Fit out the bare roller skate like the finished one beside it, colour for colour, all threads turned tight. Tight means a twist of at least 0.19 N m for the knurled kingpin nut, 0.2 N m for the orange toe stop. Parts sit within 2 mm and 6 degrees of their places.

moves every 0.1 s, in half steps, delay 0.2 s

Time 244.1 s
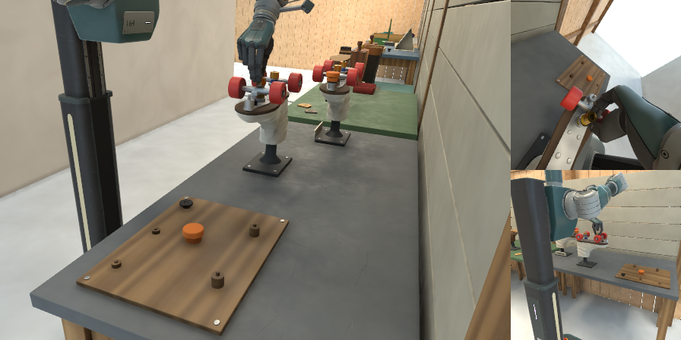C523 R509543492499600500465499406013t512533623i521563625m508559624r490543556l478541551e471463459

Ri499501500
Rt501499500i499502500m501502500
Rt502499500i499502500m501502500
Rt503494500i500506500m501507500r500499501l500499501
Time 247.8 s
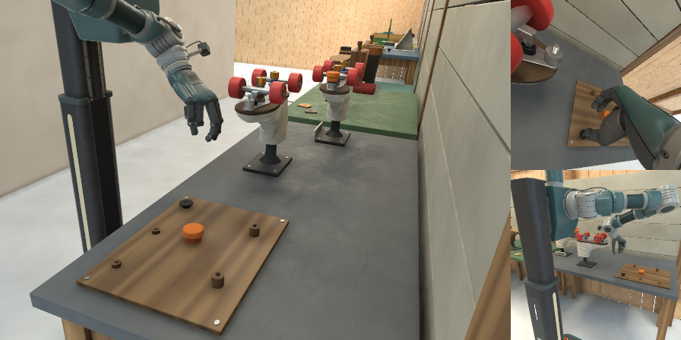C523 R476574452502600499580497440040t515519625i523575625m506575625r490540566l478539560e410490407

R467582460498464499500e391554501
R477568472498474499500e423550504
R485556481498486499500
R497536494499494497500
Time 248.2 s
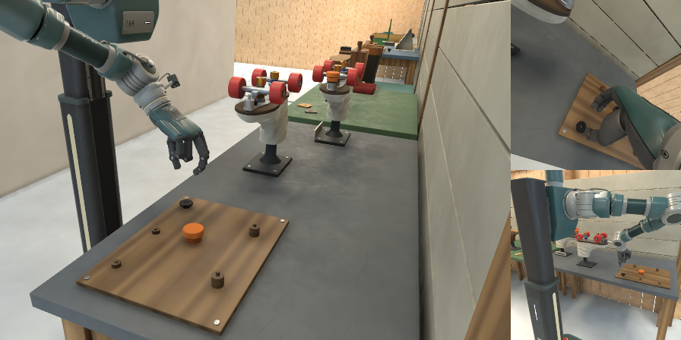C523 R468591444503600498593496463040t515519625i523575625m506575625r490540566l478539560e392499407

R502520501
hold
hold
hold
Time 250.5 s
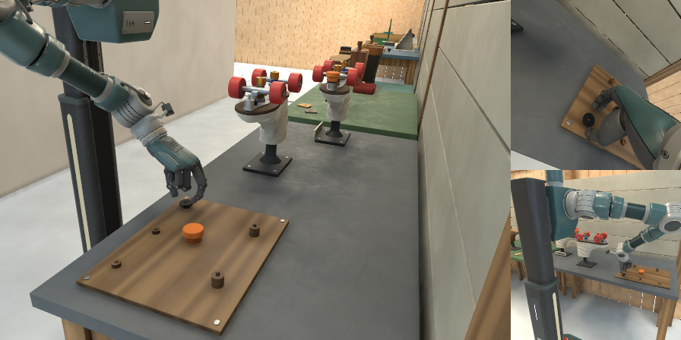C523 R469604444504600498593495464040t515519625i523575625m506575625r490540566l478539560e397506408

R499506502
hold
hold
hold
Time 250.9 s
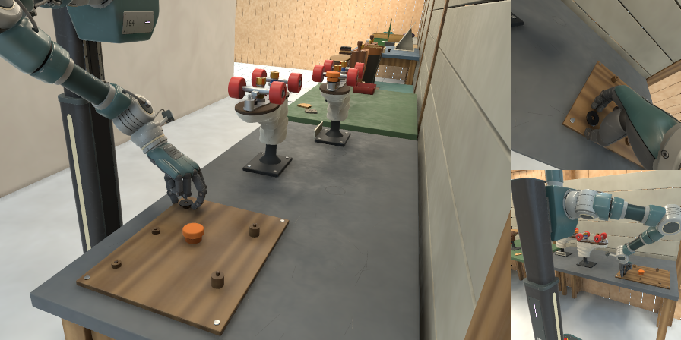C523 R469607443504600498593495464040t515519625i523575625m506575625r490540566l478539560e398507408

Rt500506500i500495500m500495500
hold
Rt500506500i500495500m500495500
Rt500504500i500495500m500495500
Rt500504499i500498500m500498499l500500499
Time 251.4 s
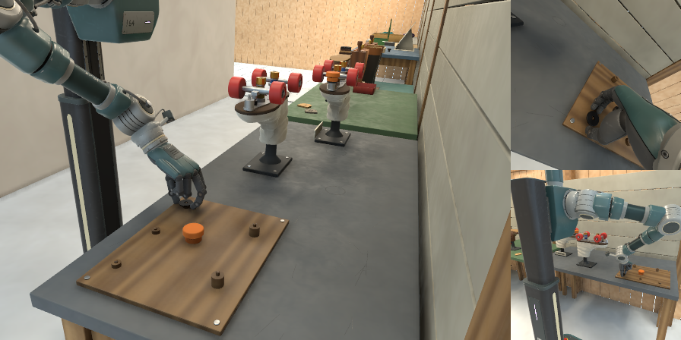C523 R469607443504600498593495464030t515525625i523570625m506570625r490540566l478539560e398507408

Rt501509498i500496499m500495498r500500498l500500498
Rt501515496i499494498m500494497r500500497l501500497
hold
R499496502m500493498r500500497l501501497
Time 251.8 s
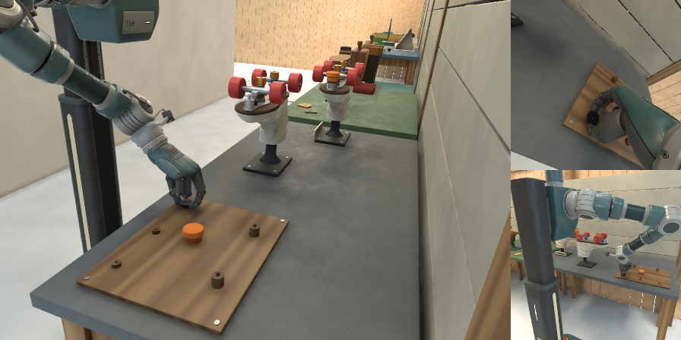C523 R469607443504600498593495464025t515527624i524567625m506568625r490540564l478539558e398507408

R499490502i499494499r500500497
R499484502l500500498
R499478502r500500497l500500498
R500464504
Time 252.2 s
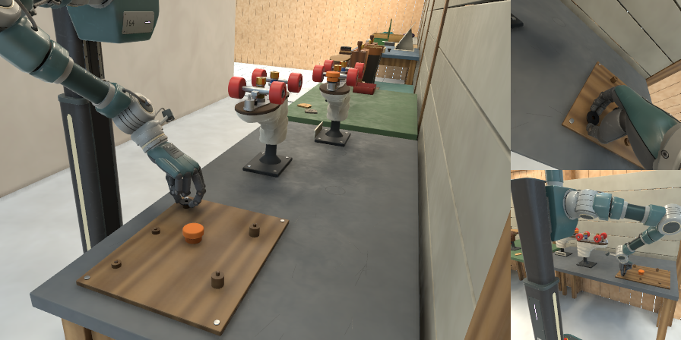C523 R469605443504600498593495464024t515528624i523567625m507567625r490540561l479540555e397506408

R502444505r500501497l500501498
R508424511
R518406521
R527396530501500503500r499501498l500501498
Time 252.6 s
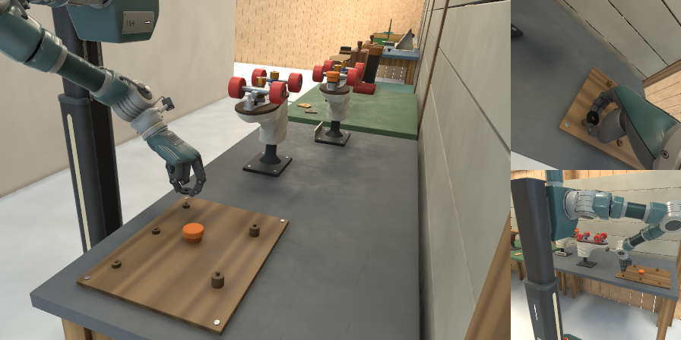C523 R470595444504600498593495464024t515528624i523567625m507567625r490541558l479541553e393502407

R532392533
R533392536501500503500
R533392536501500503500r500502499
R533392536
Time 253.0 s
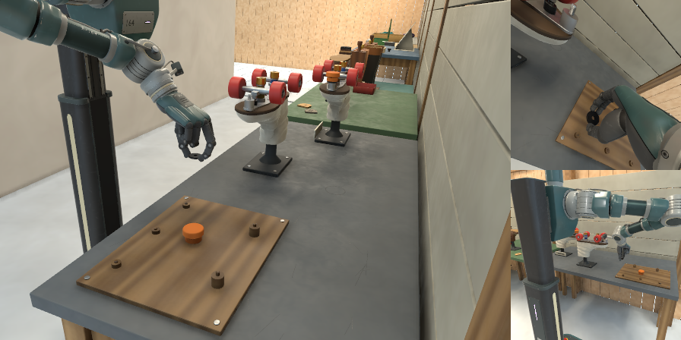C523 R476574450503600499593497464024t515528624i523567625m507567625r490542556l478542551e393497407

R533392536501498503500
R533392536
R533392536501500503500e549448506
R537400540e561442510
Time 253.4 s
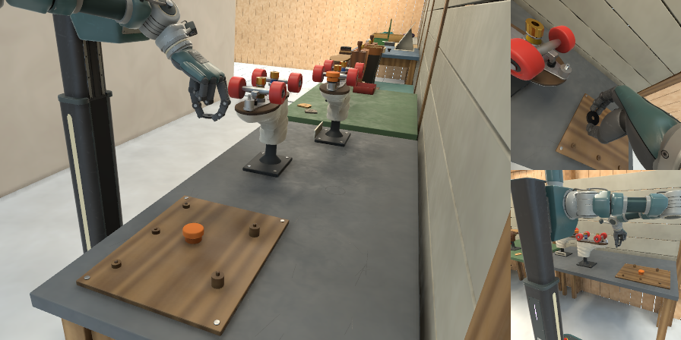C523 R483552456501600499593498464024t515528624i523567625m507567625r490543555l478542551e401491406

R547410548
R558438560501500498500
R568474568500500496500
R561506564498500495500
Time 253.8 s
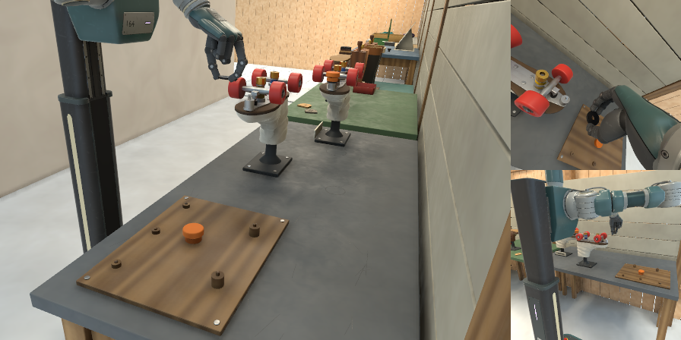C523 R493535465501600499593499464024t515528624i523567625m507567625r490543555l478542551e417481409

R546522549
R525526529497500496500
R509522514499500497500e517506507
R500512504
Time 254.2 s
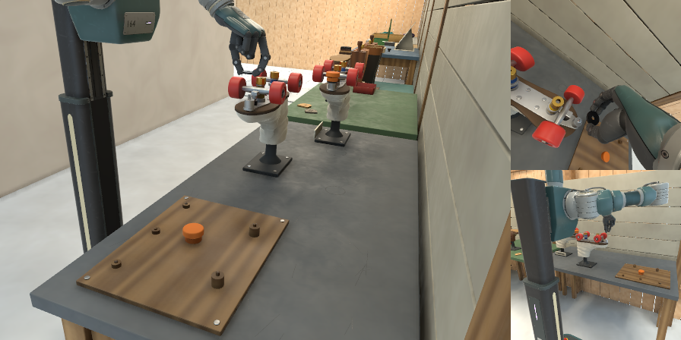C523 R503538475503600498593496464024t515528624i523567625m507567625r490543555l478542551e433481415

hold
hold
R501500503
hold
hold
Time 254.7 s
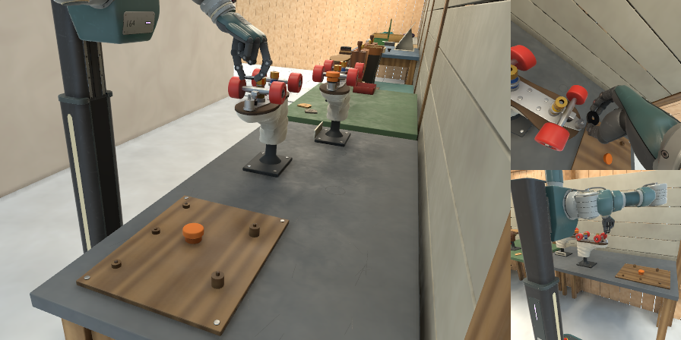C523 R503539475504600498593496464024t515528624i523567625m507567625r490543555l478542551e433481415

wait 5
R498500504t501512497m499494499
hold
hold
R496510503
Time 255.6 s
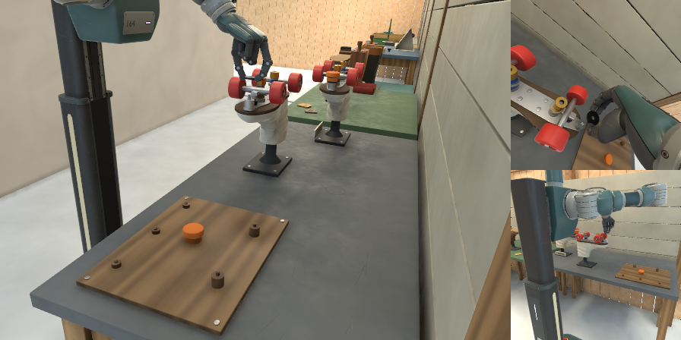C523 R503540475504600498593496464024t515528624i523567625m506567625r490543555l478542551e433481415

R495520504501500498500t500510497m500495498
R496526503t500509498i500495499
R498526504503500499500m501496499
R498526504
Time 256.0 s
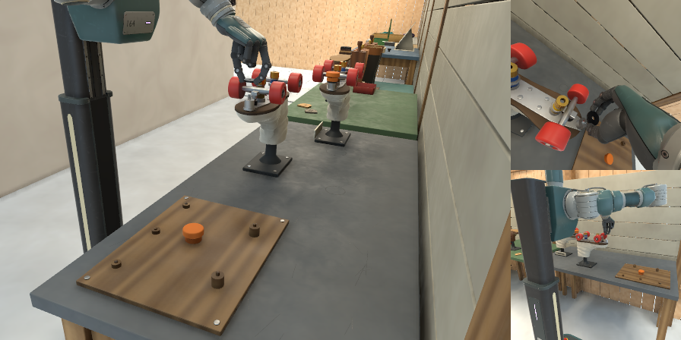C523 R503542475505600499593495464024t515528624i523567625m506567625r490543555l478542551e433483415

R498524504501500498500i499496499
R497516501t501508498
R497510501t501507499i499497499m500497499
Rt501506499r500500501
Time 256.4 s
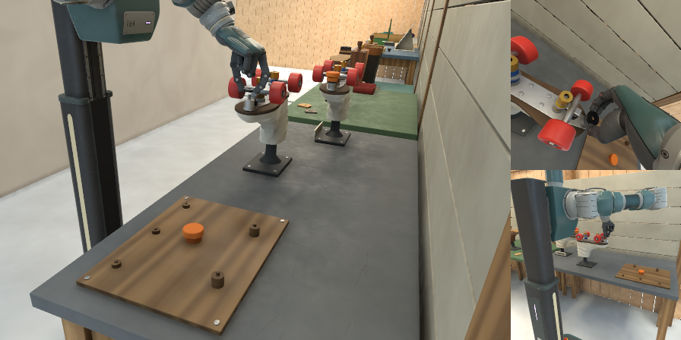C523 R503547475505600500593495464025t515527624i524567625m507568626r490543555l478542551e433486414

Rl500500501
hold
Rt500506499i500498500
Rr500499501
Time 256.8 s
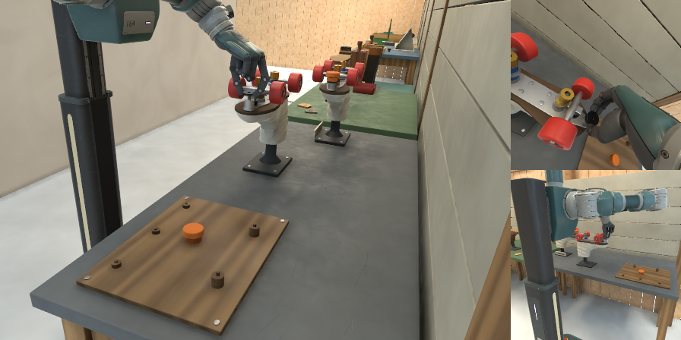C523 R503548475505600500593495464025t515527624i524567625m507568626r490543556l478542551e433487414

Rl501500501
Rt501505499m500498499
Rt501503499i499498499r500500501l501499501
Rt500502499i499499499m500499499r500499502l500499502
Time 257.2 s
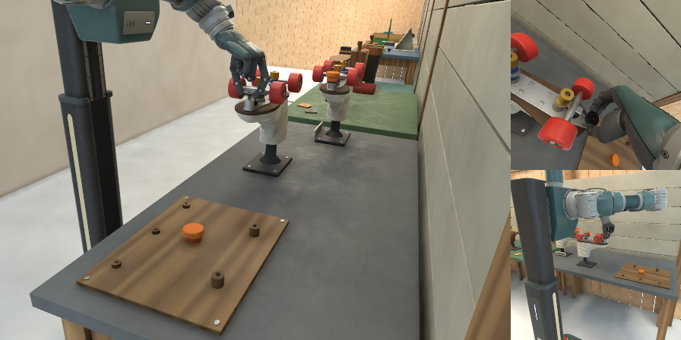C523 R503548475505600500593495464025t515527624i524567626m507568626r490542557l478542552e433487414

Rr500499503l500499502
Rt500507498i500498499m500498499
Rt501511497i500495499m499495498r499500500
Rt501514497i499494499m499493498r500501498l500501498
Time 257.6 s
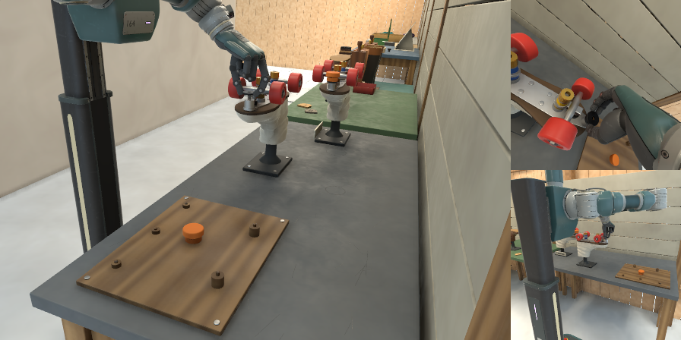C523 R503548475505600500593495464026t515526624i523568625m507568625r490541560l478540554e433487414

R501500503i499493499
Rr500501497
Rt501512497l500501498
hold
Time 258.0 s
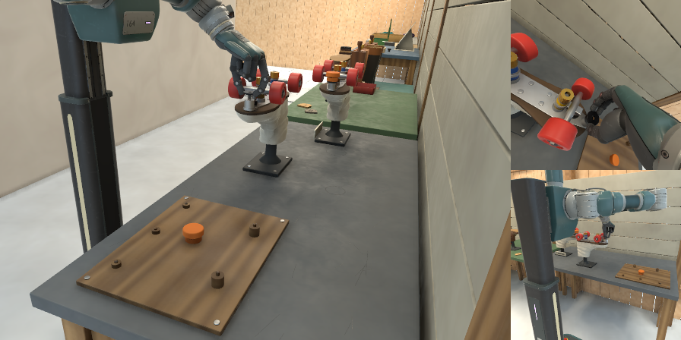C523 R503548475505600500593495464024t515528624i524567625m506567625r490542558l478541552e433487414

Rt501510497i499495498m501495498r500501499
Rt501509498i499495499
Rm500496499
Rt501511498i499495499m500495499
Rt500512497i499494498
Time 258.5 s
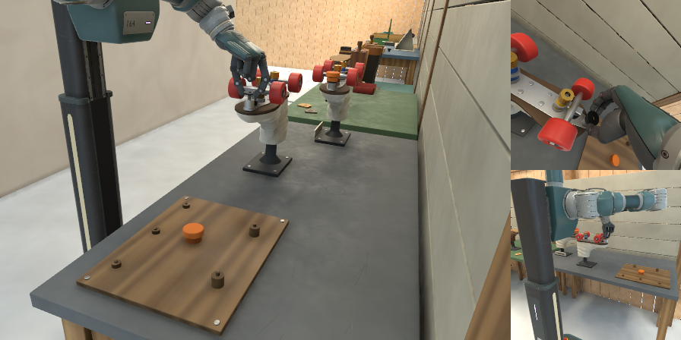C523 R503548475505600500593495464024t515527624i524567625m506567625r490543556l478542551e433487414

Rt500511497i499495498m500495498
Rt500509498i499496499m500496499
Rt501507498
Rt501509498
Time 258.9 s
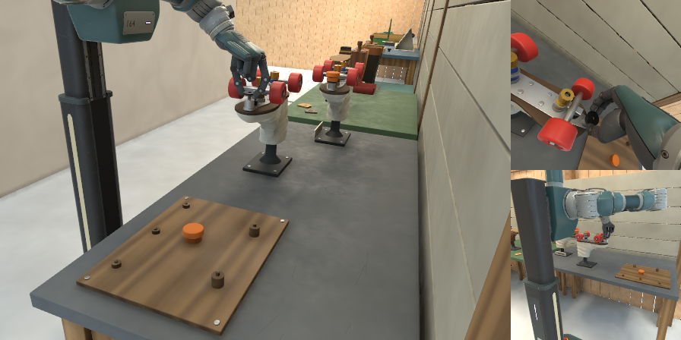C523 R503548475505600500593495464024t515528624i524567625m506567625r490543556l478542551e433487414

Rm500495498
Rt501509498
R499500502t501508498
R499502502
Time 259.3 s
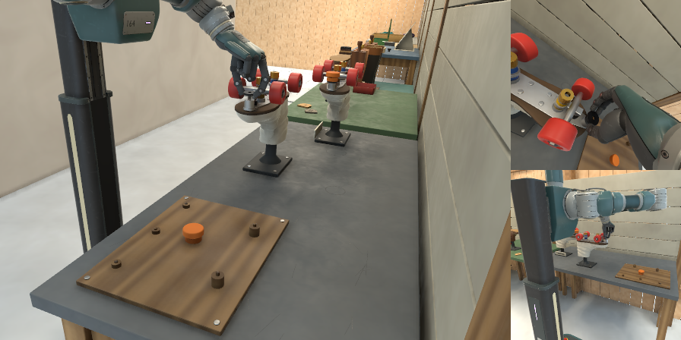C523 R503548475505600500593495464025t515528624i523567625m506567625r490543556l478542551e433487414

hold
R498504504t500510498i500495499
Rt500511497
hold
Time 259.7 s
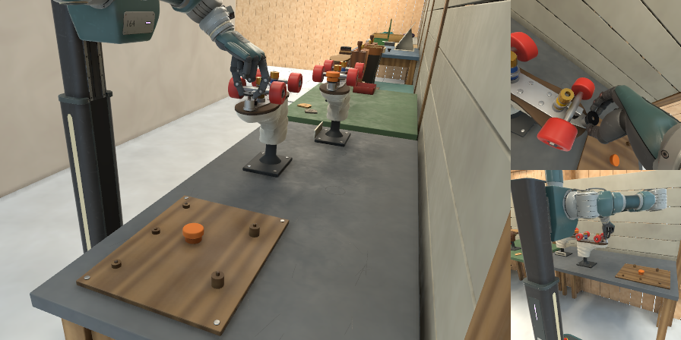C523 R503549475505600500593495464025t515527624i523567625m506567625r490543556l478542551e433487414

Ri499495499
hold
Rt501509498
hold
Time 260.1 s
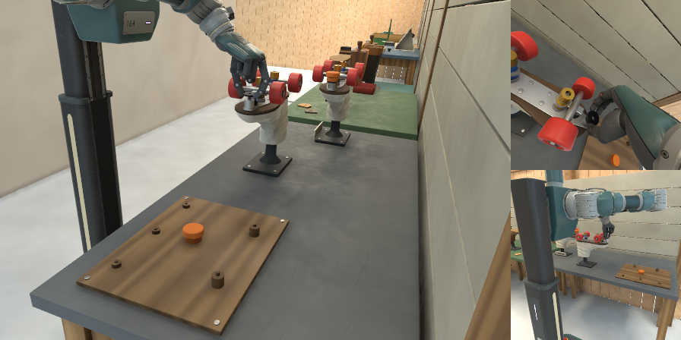C523 R503549475505600500593495464024t515528624i524567625m506568625r490543556l478542551e433487414

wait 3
R499502502
R499504502
R498508504
R498510504
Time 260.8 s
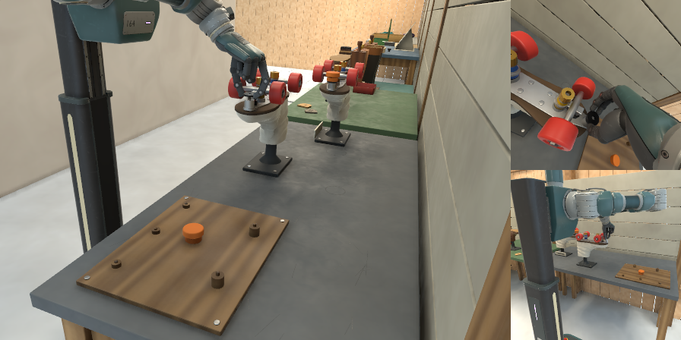C523 R503550475505600500593495464024t515528624i524567625m506568625r490543556l478542551e433488414

R498510504
R499508502
hold
R499502502
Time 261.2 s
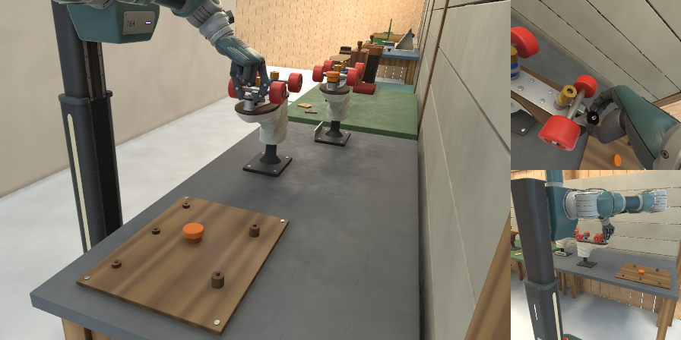C523 R503552475505600500593495464024t515528624i524567625m506568625r490543556l478542551e433489414

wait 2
Rt501505499i499498499m500498499
Rt500499500i500499500m500500501
Ri500501500m500501500
Rt500498500i500502500m500502500
Rt500498500i500503500m500502499
Rt500497500i500503500m500503500
Rt500492500i500508500m500508500r500498503l501498502
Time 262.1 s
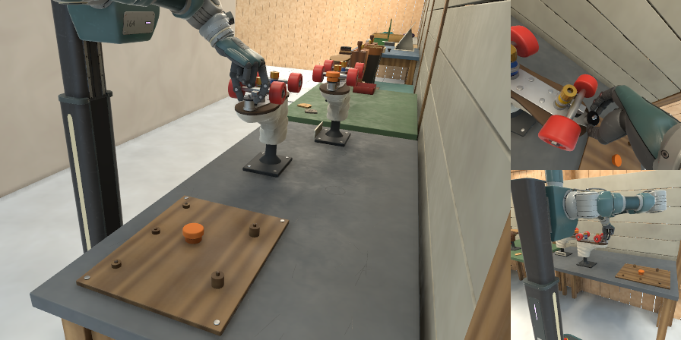C523 R503552475505600500593495464028t515525624i524569625m506569625r490543556l478542551e433489414

Rt500490500i500509500m500509500r500499503l500499503
Rr500498507l501498506
Rl500499504
Rr500500504
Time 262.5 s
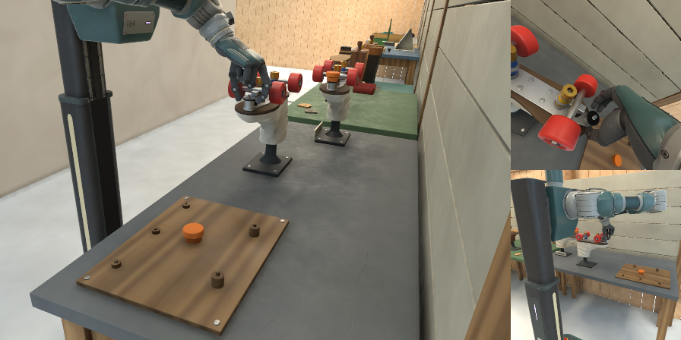C523 R503552475505600500593495464045t515517624i524577625m506578625r490542559l478541553e433489414

Rr500500502l500500502
Rr500500502
hold
Rl501500501
Rr500499501
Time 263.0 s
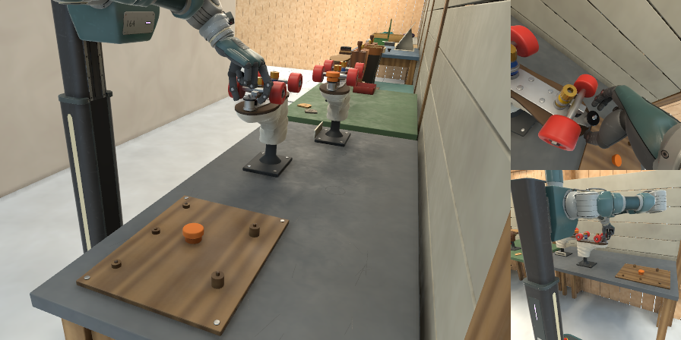C523 R503552475505600500593495464049t515514624i524579625m506579625r490541565l478540558e433489414

R498490504
R498474504l500499501e497478501
R496450498500498500500
R496426491500492500500
R486424467499476502500t500499500
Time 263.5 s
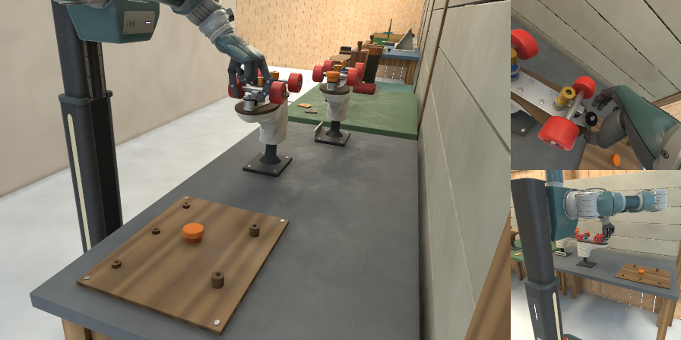C523 R503547475505600500593495464050t515514624i524579625m506579625r490540566l479539559e433485414

R475438437497456505500
R465464413499442506500
R464484406499438506500
R467506408498438504500
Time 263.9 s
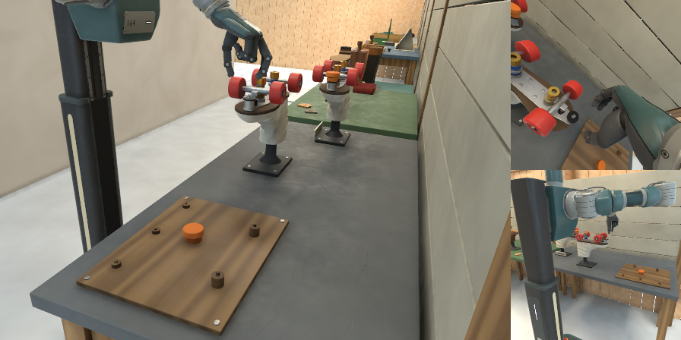C523 R498535463502600501599498490050t515514624i524579625m506579625r490540566l479539559e412482408

R470528412497438501500
R470554416497440501500
R471574423497446501500
R473586431498452499500
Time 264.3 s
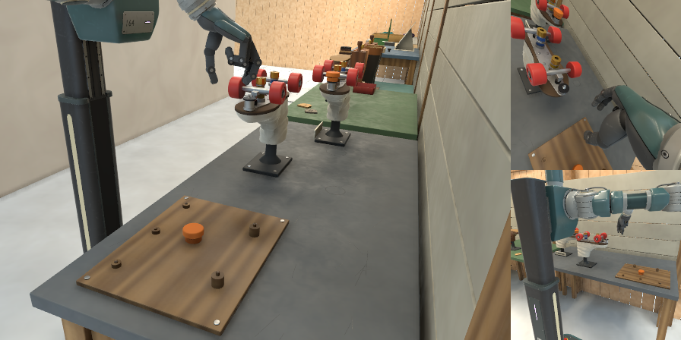C523 R492540445500600501595500531050t514514624i524579625m506579625r490540566l478539559e393488407

R475590437498456499500
R476590438498456499500
R476588438498456499500e513514498
R476590438498456499500e523514499
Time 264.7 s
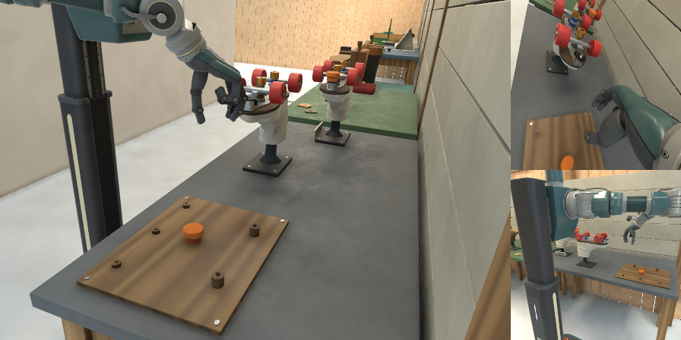C523 R487558431500600501581500559050t514514624i524579625m506579625r490540566l478539559e389493407

R476588439496456498500
R476588439497456501500
R478584443498458499500
R482576452498466499500
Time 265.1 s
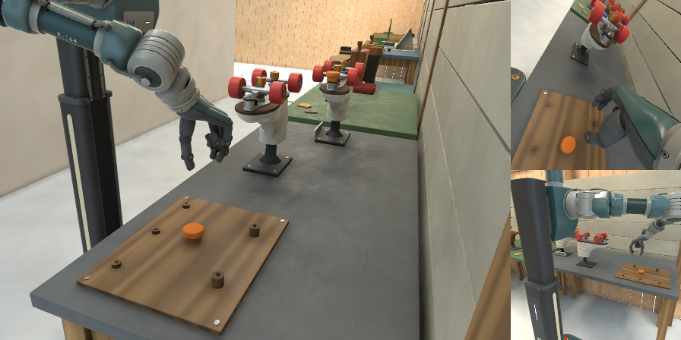C523 R481576418500600500560500580050t514514624i524579625m506579625r490540566l479539559e395497407

R486564470498478499500
R491548486498488499500
R495530497
R499516502
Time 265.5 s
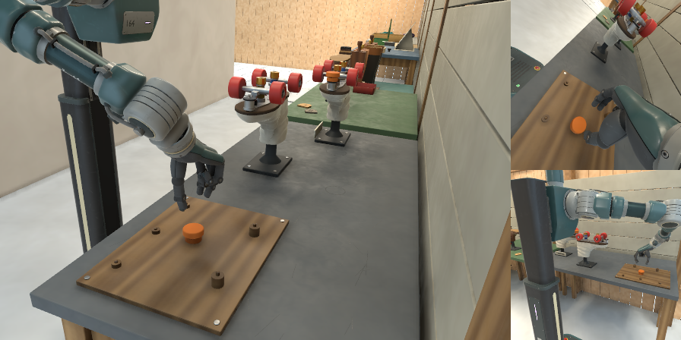C523 R479590411500600501545499589050t514514624i524579625m506579625r490540566l478539559e402503407

hold
R499500502
hold
hold
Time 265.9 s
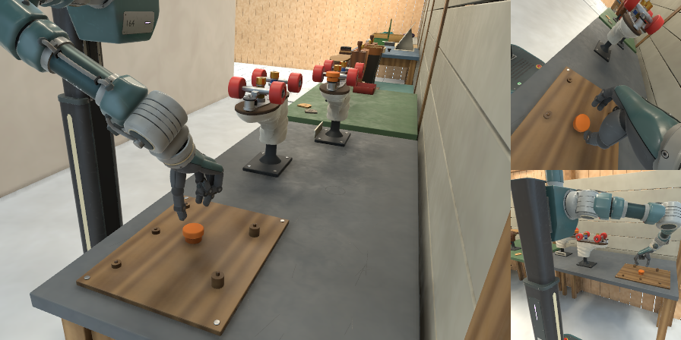C523 R479592411500600500544500590050t514514624i524579625m506579625r490540566l479539559e403504407

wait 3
R499512502
R499526502e514508503
R498538504e520514504
R498538504
R498536504
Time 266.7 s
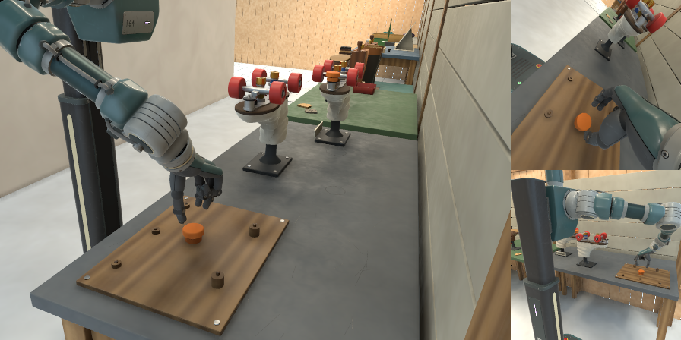C523 R479596410500600500544500590050t514514624i524579625m506579625r490540566l478539559e405505408

R498530504
R498520504
R499514502
hold
